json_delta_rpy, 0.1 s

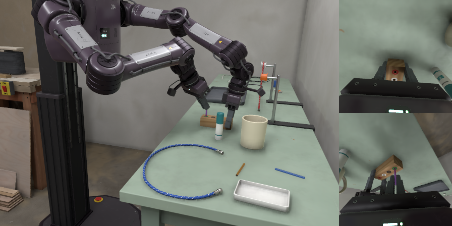R 510 68 80, 37 44 -82, -76 64 0, 5. L 605 71 22, -15 0 -99, -2 -100 0, 45. Base. Camera 710 -1004 391, -29 91 -30, 95 31 2

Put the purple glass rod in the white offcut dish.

{"right": {"position": {"x": -0.1, "y": -0.5, "z": 4.4}}, "left": {"grip": 0.32}}
